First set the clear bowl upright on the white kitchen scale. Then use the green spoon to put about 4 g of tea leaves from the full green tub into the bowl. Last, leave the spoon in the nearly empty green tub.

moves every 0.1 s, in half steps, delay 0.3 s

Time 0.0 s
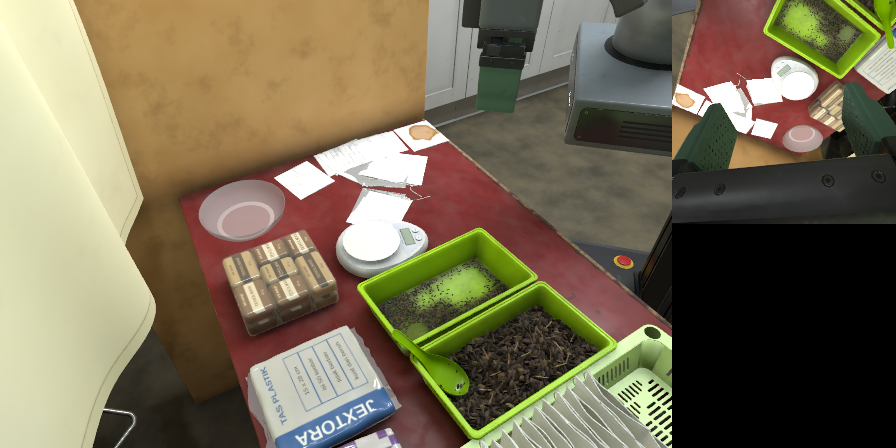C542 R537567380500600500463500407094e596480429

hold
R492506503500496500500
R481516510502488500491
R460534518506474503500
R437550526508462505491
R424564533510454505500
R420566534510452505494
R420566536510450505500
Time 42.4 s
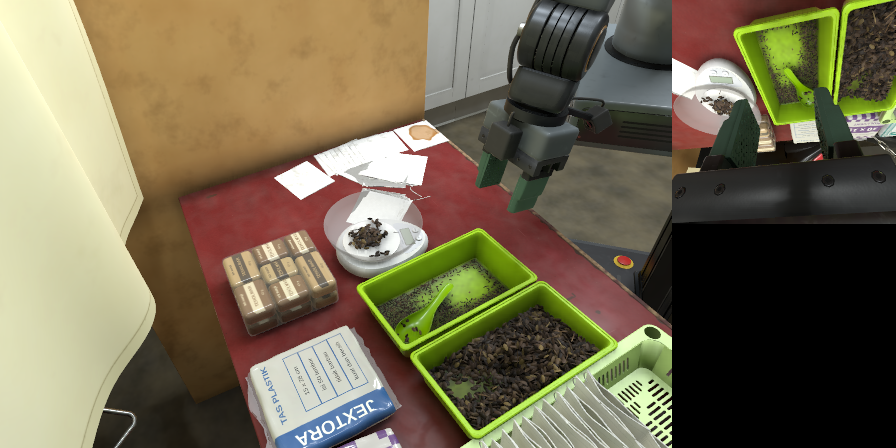C542 R542604377481598490546500411050e589488417

hold
hold
hold
hold
hold
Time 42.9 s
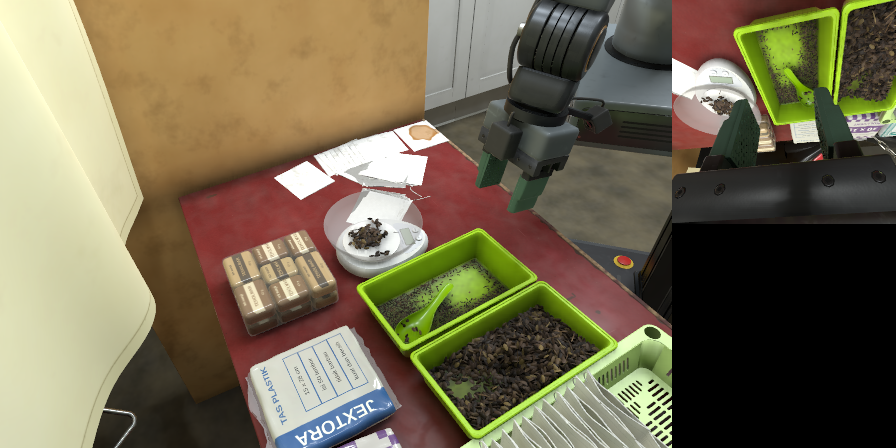C542 R542604377481598490546500411050e589488417

hold
hold
hold
hold
hold
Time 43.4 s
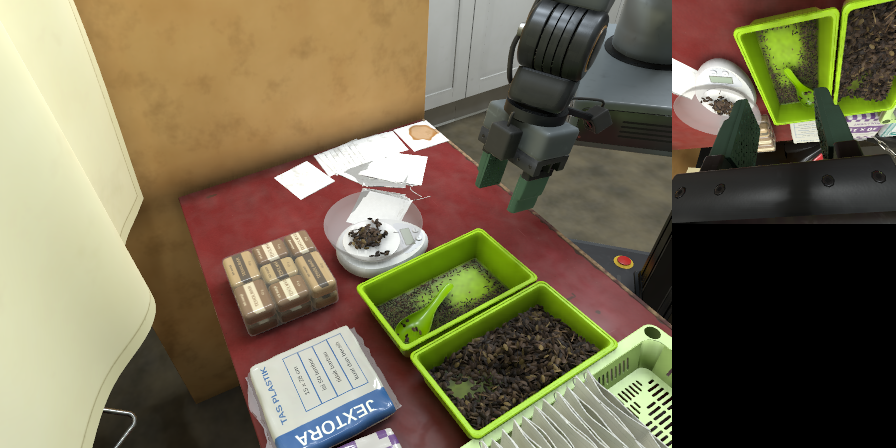C542 R542604377481598490546500411050e589488417

done
